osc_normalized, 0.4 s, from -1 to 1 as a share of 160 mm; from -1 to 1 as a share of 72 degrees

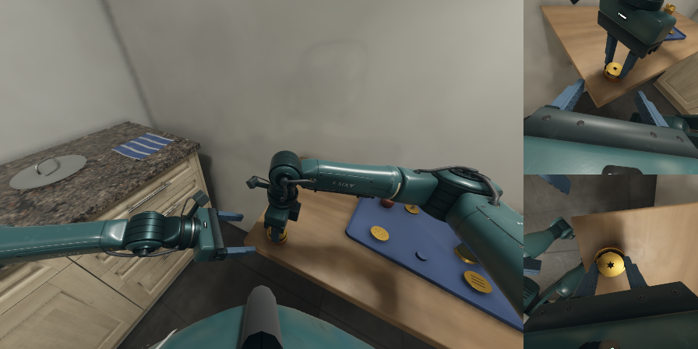R 393 -46 31, -1 1 -100, 93 -36 -1, 45. L 367 46 60, 31 -81 -50, -93 -36 0, 90. Base. Camera 115 0 454, 78 0 -63, 0 -100 0

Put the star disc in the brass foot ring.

[0.000, 0.000, 0.000, 0.000, 0.000, 0.000, -0.09, 0.000, 0.000, 0.000, 0.000, 0.000, 0.000, -0.64, 0.000, 0.000, 0.000]
